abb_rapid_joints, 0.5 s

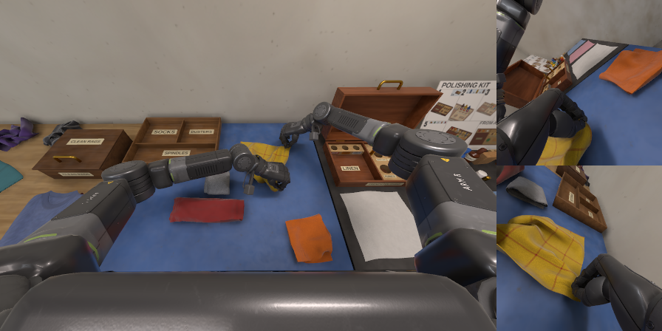R joints 74 32 -95 55 121 -48 -62, 587 -178 48, 0 0 -100, 38 93 0, 0, tips 14 40 124, 21 47 124, 4 50 125, -13 47 122, -28 49 109. L joints 57 18 -84 92 78 -40 -27, 368 -123 49, 0 -21 -98, 0 98 -21, 0, tips 13 -43 124, 22 -48 125, 4 -51 126, -13 -47 122, -28 -49 109. Torso joints 361. Base. Head 0 54. Camera 68 -2 623, 57 0 -82, 0 -100 0
T_ROB_R: MoveAbsJ [74.4,31.7,-95.0,54.5,120.6,-48.1,-61.6], vmax, fine, tool0;
T_ROB_R: g_MoveTo 0.0;
T_ROB_R: Set_thumb [14.2,39.8,124.0];
T_ROB_R: Set_index [21.1,46.6,124.4];
T_ROB_R: Set_middle [3.9,49.7,125.1];
T_ROB_R: Set_ring [-12.8,47.3,121.6];
T_ROB_R: Set_little [-28.0,48.8,109.5];
T_ROB_L: MoveAbsJ [56.6,17.8,-83.7,91.6,78.4,-40.3,-27.3], vmax, fine, tool0;
T_ROB_L: g_MoveTo 0.0;
T_ROB_L: Set_thumb [13.3,-43.0,124.2];
T_ROB_L: Set_index [22.1,-48.4,124.9];
T_ROB_L: Set_middle [4.4,-51.5,125.6];
T_ROB_L: Set_ring [-12.7,-47.1,121.8];
T_ROB_L: Set_little [-27.5,-49.4,109.5];
Set_torso [361.3];
Set_base [0.0,0.0,0.0];
Set_head [0.0,54.5];

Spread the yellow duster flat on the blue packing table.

T_ROB_R: MoveAbsJ [82.4,33.6,-95.6,60.5,121.5,-51.9,-56.7], vmax, fine, tool0;
T_ROB_R: Set_thumb [17.2,60.3,115.5];
T_ROB_R: Set_index [19.7,37.2,120.4];
T_ROB_R: Set_middle [4.9,43.3,122.1];
T_ROB_R: Set_ring [-12.7,47.7,121.6];
T_ROB_R: Set_little [-27.9,48.7,109.5];
T_ROB_L: MoveAbsJ [61.9,19.4,-80.0,98.4,79.7,-44.4,-20.7], vmax, fine, tool0;
T_ROB_L: Set_thumb [17.0,-63.9,115.2];
T_ROB_L: Set_index [19.8,-37.5,119.9];
T_ROB_L: Set_middle [4.1,-45.3,123.0];
T_ROB_L: Set_ring [-12.6,-47.2,121.7];
T_ROB_L: Set_little [-27.5,-49.3,109.5];
Set_base [0.1,0.0,0.0];
